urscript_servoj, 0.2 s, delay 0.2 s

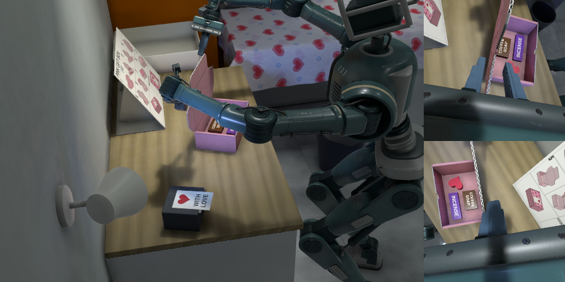R joints 110 24 -99 52 -50 75 -67, 631 -97 284, 18 56 -81, 97 1 23, 0. L joints 97 30 -90 52 -45 79 -69, 610 126 211, 0 -72 -70, -100 -1 1, 30. Torso joints 275. Base. Camera 116 1440 1102, 25 -76 -60, -96 -26 -7
servoj([1.9261, 0.4131, -1.7234, 0.9031, -0.8709, 1.3056, -1.1774]) # right
rq_move(255) # right
servoj([1.6861, 0.5284, -1.5647, 0.9090, -0.7857, 1.3795, -1.2088]) # left
rq_move(185) # left
set_torso([0.275])
set_base([0.000, 0.000, 0.0000])

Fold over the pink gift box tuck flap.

servoj([1.9215, 0.2533, -1.7116, 0.8656, -0.8957, 1.2432, -1.0660]) # right
servoj([1.6339, 0.4915, -1.5705, 0.9448, -0.8069, 1.2920, -1.1942]) # left
rq_move(255) # left
set_base([0.000, 0.000, 0.0002])
